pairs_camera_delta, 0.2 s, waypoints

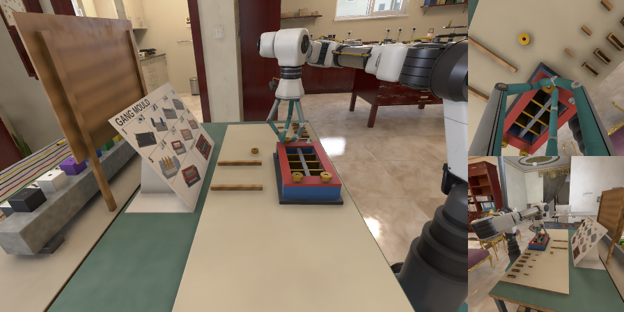R 176 -51 774, 5 88 47, 100 -5 -1, 20, tips 0 -12 196, 5 -17 191, 6 19 195. Base. Camera 417, -6 -88 -47

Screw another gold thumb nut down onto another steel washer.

position x=+2 y=-5 z=+4 rotation rx=+1.0 ry=+12.1 rz=+6.0 grip=+15 thumb thumb_x=+0 thumb_y=+27 thumb_z=-11 index index_x=-30 index_y=+2 index_z=-13 middle middle_x=+20 middle_y=-34 middle_z=-17
